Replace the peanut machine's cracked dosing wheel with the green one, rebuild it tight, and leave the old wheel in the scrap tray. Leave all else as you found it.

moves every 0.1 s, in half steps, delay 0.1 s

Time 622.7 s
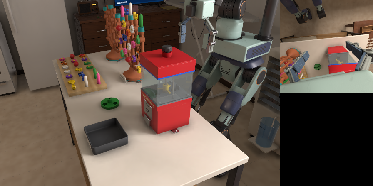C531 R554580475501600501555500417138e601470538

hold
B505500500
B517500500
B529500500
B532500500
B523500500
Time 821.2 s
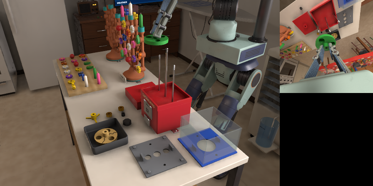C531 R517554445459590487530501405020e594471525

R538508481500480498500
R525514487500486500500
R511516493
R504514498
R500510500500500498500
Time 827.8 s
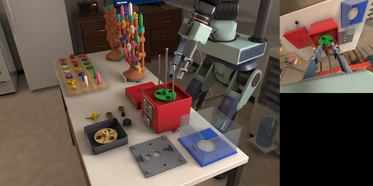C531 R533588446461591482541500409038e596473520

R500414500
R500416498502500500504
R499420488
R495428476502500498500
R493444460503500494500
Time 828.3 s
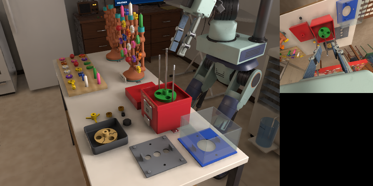C531 R533566443462591483541500409042e598470528

R490464447503500494500
R486488433503500492500
R488508429503500492500
R488526431503500492500
R488540433503500494500
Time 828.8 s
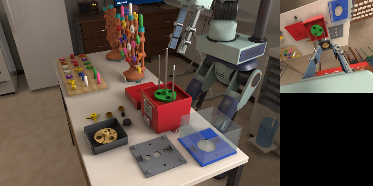C531 R530563426470594487541500409042e592477511

R489556439501500494500
R489570443501500494500
R490582449501500494500
R490592451502498496500
R491598455502498496500
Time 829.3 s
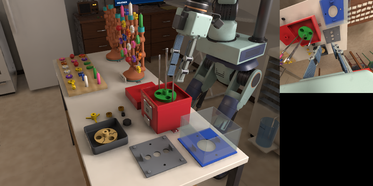C531 R527584411476596490541501409042e584490492

R493602460500500496500
R494606464500500496500
R494602468500500496500
R495602472
R495596476500500498500
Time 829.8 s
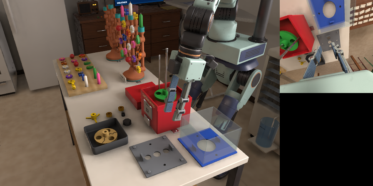C531 R525612402480597491541500409042e577508479

R498586480
R496578484500500498500
R499556488
R499534492
R500516496
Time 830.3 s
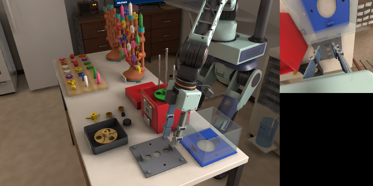C531 R524630398481598492541500409042e574520472

R500506498
hold
hold
hold
R500506502
R500514502
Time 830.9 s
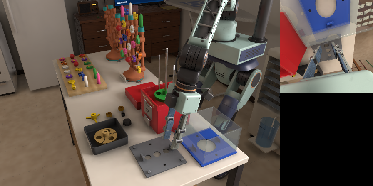C531 R524632398481598491541500409042e574521472

R500522502
R500524502
R500520500
R500514500
R500508500
